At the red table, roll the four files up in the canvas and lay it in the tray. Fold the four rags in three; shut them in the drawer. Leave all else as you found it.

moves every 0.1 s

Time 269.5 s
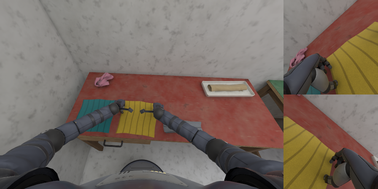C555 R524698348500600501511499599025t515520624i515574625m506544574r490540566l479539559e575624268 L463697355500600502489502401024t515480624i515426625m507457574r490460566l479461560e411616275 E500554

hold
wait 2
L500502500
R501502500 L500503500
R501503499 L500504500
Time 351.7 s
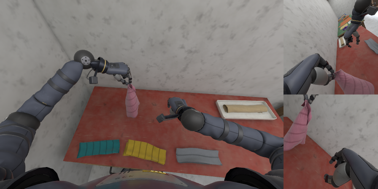C555 R536636320500599514495486599022t515521624i516572625m506544574r490540566l478539559e615601263 L481611347525597506407526475000t515459625i517444626m507455563r490457556l478458550e395596285 E500554

hold
hold
hold
hold
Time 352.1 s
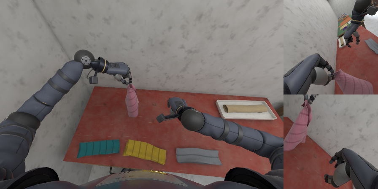C555 R536636320500599514495486599022t515521624i516572625m506544574r490540566l478539559e615601263 L481611347525597506407526475000t515459625i517444626m507455563r490457556l478458550e395596285 E500554

hold
hold
hold
hold
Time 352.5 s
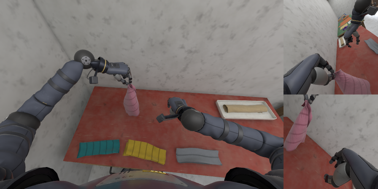C555 R536636320500599514495486599022t515521624i516572625m506544574r490540566l478539559e615601263 L481611347525597506407526475000t515459625i517444626m507455563r490457556l478458550e395596286 E500554

hold
hold
hold
hold
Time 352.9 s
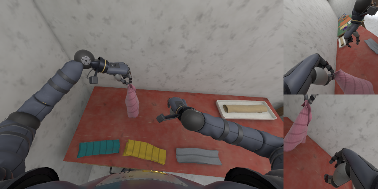C555 R536636320500599514495486599022t515521624i516572625m506544574r490540566l478539559e615601263 L481611347525597506407526475000t515459625i517444626m507455563r490457556l478458550e395596286 E500554

hold
hold
hold
hold
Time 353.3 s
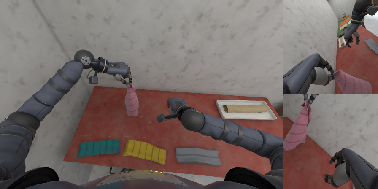C555 R536636320500599514495486599022t515521624i516572625m506544574r490540566l478539559e615601263 L481611347525597506407526475000t515459625i517444626m507455563r490457556l478458550e395596286 E500554

hold
hold
hold
hold
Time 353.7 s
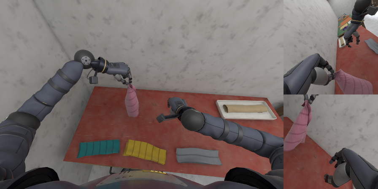C555 R536636320500599514495486599022t515521624i516572625m506544574r490540566l478539559e615601263 L481611347525597506407526475000t515459625i517444626m507455563r490457556l478458550e395596286 E500554

hold
hold
hold
hold
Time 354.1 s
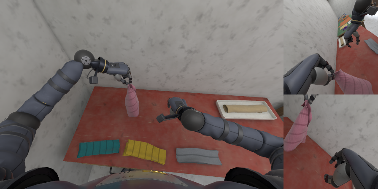C555 R536636320500599514495486599022t515521624i516572625m506544574r490540566l478539559e615601263 L481611347525597506407526475000t515459625i517444626m507455563r490457556l478458550e395596286 E500554

hold
hold
hold
hold
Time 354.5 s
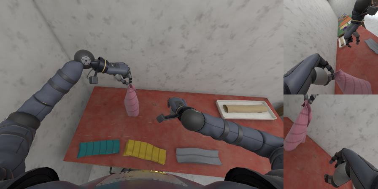C555 R536636320500599514495486599022t515521624i516572625m506544574r490540566l478539559e615601263 L481611347525597506407526475000t515459625i517444626m507455563r490457556l478458550e395596286 E500554

hold
hold
hold
hold
